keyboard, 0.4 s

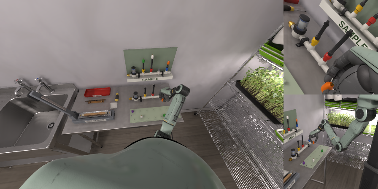R 197 702 512, 0 100 -1, -46 1 89, 13, tips 20 41 148, 30 74 150, 8 72 149, -13 50 69. Base. Head 25 51. Camera 818, 0 78 63, 100 0 0

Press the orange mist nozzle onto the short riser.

> d47 r47 w72 x13 ring 0 1 -1
